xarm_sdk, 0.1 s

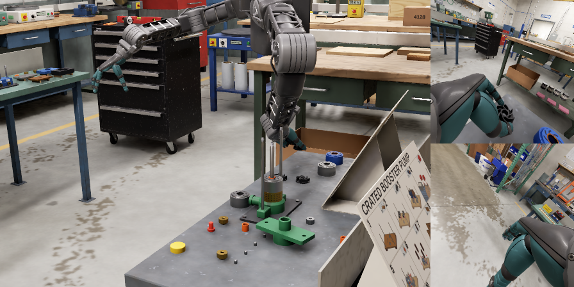R 612 -174 208, 0 0 -100, 100 0 0, 96, tips 15 -12 123, 21 106 124, 4 106 125, -13 107 122. L -57 163 65, -69 -29 -66, -39 92 -1, 24, tips 15 -18 124, 15 -71 125, 7 -43 64, -10 -41 57. Base. Camera 277 2028 663, -3 -95 -30, -100 4 -2
right.set_servo_cartesian([612.0, -173.5, 207.6, -180.0, 0.0, 90.0])
right.set_gripper_position(850)
right.move_thumb(14.9, -12.0, 123.1)
right.move_index(21.1, 105.6, 124.2)
right.move_middle(3.9, 106.3, 125.3)
right.move_ring(-12.5, 106.7, 121.6)
left.set_servo_cartesian([-57.1, 162.7, 65.4, -179.6, -48.4, -157.5])
left.set_gripper_position(210)
left.move_thumb(15.3, -18.5, 124.2)
left.move_index(15.0, -70.9, 125.4)
left.move_middle(6.7, -43.4, 64.3)
left.move_ring(-10.2, -41.5, 56.6)
base.move(0.0, 0.0, 0.0)

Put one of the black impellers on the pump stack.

right.set_servo_cartesian([612.0, -173.7, 207.6, -180.0, 0.0, 90.0])
left.set_servo_cartesian([-34.5, 212.0, 80.1, -179.6, -48.4, -163.8])
left.set_gripper_position(78)
left.move_thumb(15.9, -35.1, 121.2)
left.move_index(16.9, -55.3, 122.1)
left.move_middle(6.7, -44.4, 62.7)
left.move_ring(-10.2, -42.4, 55.9)
base.move(-0.1, -0.2, 0.0)
